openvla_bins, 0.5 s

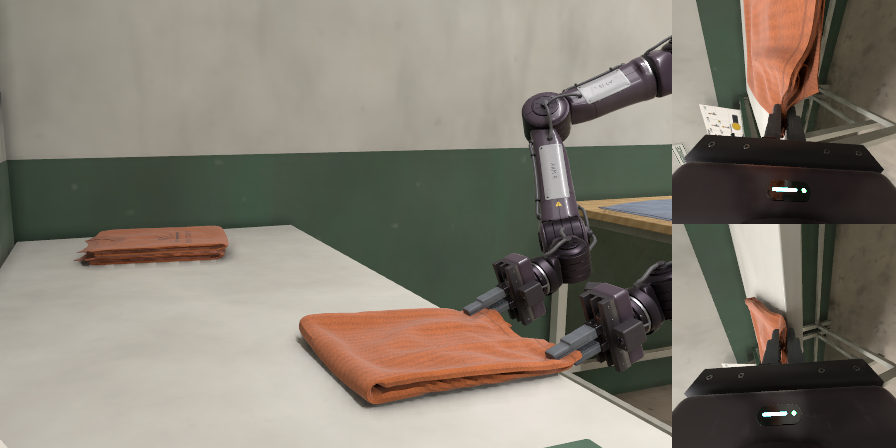R 231 152 1087, -87 42 -25, 36 89 27, 8. L 305 185 887, -87 42 -25, 35 90 28, 7. Base. Camera 341, 0 -99 -16

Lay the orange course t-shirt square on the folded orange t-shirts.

117 111 121 130 129 122 16 118 111 121 131 129 123 15 128 128 128
